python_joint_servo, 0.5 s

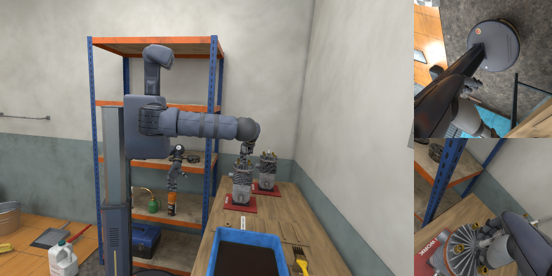R joints 87 12 -96 76 102 -46 -21, 561 97 276, 1 2 -100, 20 98 2, 15, tips 16 32 124, 23 61 124, 6 62 125, -9 40 58, -21 40 53. L joints -38 14 9 136 54 -102 136, 198 149 119, 26 -88 -40, 57 -20 80, 96, tips 15 12 123, 21 -106 124, 4 -106 125, -13 -107 122, -28 -104 102. Torso joints 824. Base. Camera 116 -969 602, 20 96 -18, 98 -19 5
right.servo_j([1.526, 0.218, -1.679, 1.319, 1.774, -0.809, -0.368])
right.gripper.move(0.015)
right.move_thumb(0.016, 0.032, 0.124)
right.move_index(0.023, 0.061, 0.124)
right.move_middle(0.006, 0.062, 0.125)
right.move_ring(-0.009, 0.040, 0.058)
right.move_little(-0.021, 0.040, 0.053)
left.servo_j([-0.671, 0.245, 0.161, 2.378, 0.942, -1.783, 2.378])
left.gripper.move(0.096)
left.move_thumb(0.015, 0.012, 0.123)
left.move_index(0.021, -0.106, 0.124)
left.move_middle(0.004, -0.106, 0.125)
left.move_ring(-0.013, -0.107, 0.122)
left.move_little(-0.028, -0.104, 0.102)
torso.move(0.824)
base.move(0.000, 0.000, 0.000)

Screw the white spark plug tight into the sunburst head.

right.servo_j([1.570, 0.214, -1.738, 1.541, 1.108, -0.890, 0.826])
right.gripper.move(0.000)
right.move_thumb(0.015, 0.042, 0.121)
right.move_index(0.023, 0.058, 0.123)
right.move_middle(0.006, 0.056, 0.122)
right.move_ring(-0.010, 0.042, 0.056)
right.move_little(-0.021, 0.042, 0.050)
left.servo_j([-0.670, 0.244, 0.162, 2.379, 0.941, -1.786, 2.379])
